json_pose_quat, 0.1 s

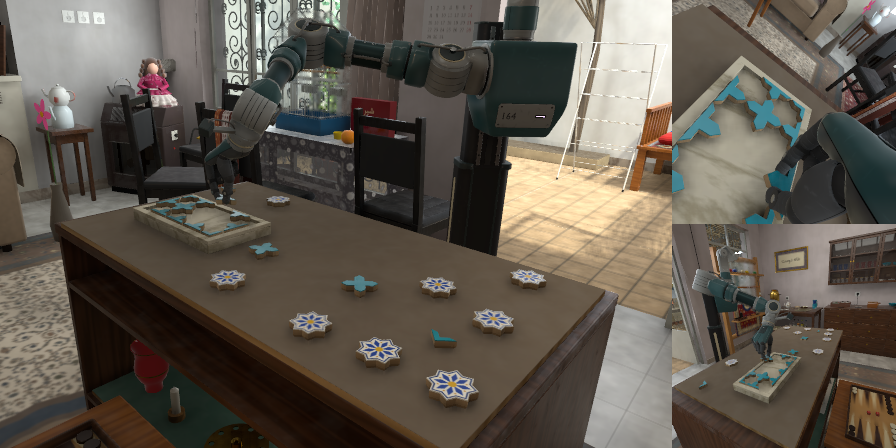R 209 -687 900, 1 0 -100, -72 -70 0, 6, tips 15 32 124, 16 60 125, 7 45 63, -10 43 56, -22 42 51. Base. Camera 1310 -495 1229, -94 5 -33, 5 100 3
{"arm": {"position": [0.209, -0.687, 0.900], "rotation": [0.000, -0.921, 0.390, -0.004], "gripper": 0.006, "thumb": [0.015, 0.032, 0.124], "index": [0.016, 0.060, 0.125], "middle": [0.007, 0.045, 0.063], "ring": [-0.010, 0.043, 0.056], "little": [-0.022, 0.042, 0.051]}, "base": [0.000, 0.000, 0.000]}

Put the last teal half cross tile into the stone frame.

{"arm": {"position": [0.188, -0.699, 0.891], "rotation": [0.000, -0.918, 0.397, -0.003], "gripper": 0.000, "thumb": [0.016, 0.040, 0.122], "index": [0.017, 0.052, 0.122], "middle": [0.007, 0.044, 0.063], "ring": [-0.010, 0.044, 0.055]}}
